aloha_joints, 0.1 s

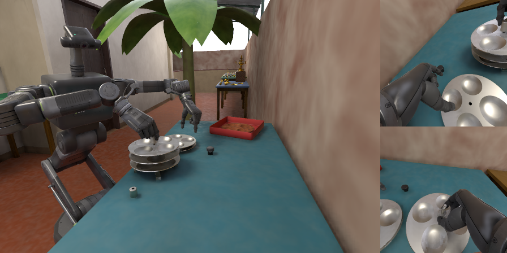R joints 97 30 -81 99 -120 64 -98, 589 -4 139, 0 42 -91, 100 0 0, 8, tips 15 31 124, 15 63 125, 7 45 63, -10 43 55, -22 41 51. L joints 95 63 -82 103 78 -56 36, 566 254 102, -4 -20 -98, -98 19 0, 56, tips 15 2 124, 15 -96 125, 6 -44 74, -10 -40 66, -22 -39 59. Torso joints 175. Base. Camera 1155 -502 407, -58 76 -30, 80 60 -3
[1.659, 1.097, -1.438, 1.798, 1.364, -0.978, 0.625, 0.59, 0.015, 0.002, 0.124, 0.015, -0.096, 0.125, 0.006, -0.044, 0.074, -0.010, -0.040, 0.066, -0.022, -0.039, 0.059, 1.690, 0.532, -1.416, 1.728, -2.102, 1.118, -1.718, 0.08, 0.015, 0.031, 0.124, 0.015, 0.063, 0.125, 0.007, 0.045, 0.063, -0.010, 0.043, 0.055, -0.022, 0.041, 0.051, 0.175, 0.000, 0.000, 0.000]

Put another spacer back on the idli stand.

[1.607, 1.194, -1.466, 1.746, 1.516, -0.881, 0.340, 0.58, 0.015, 0.002, 0.124, 0.015, -0.096, 0.125, 0.006, -0.044, 0.074, -0.010, -0.040, 0.066, -0.022, -0.039, 0.059, 1.675, 0.533, -1.424, 1.727, -2.116, 1.106, -1.715, 0.00, 0.016, 0.035, 0.123, 0.016, 0.059, 0.124, 0.007, 0.045, 0.063, -0.010, 0.043, 0.055, -0.021, 0.041, 0.051, 0.176, 0.000, 0.000, 0.000]
